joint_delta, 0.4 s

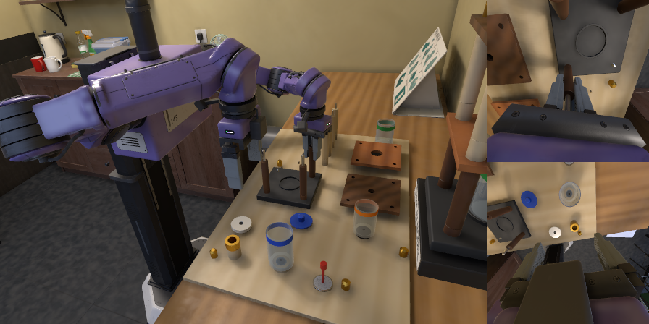R joints 136 61 60 111 -28 -115 83, 448 -268 263, 0 0 -100, 0 -100 0, 94. L joints 68 22 116 92 -60 -136 -172, 511 57 115, 0 0 -100, -96 26 0, 19. Torso joints 716. Base. Camera 696 -769 627, -38 76 -53, 92 39 -10

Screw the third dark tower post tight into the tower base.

R500501500501500500500500 L498498502498498502507513 B500500500
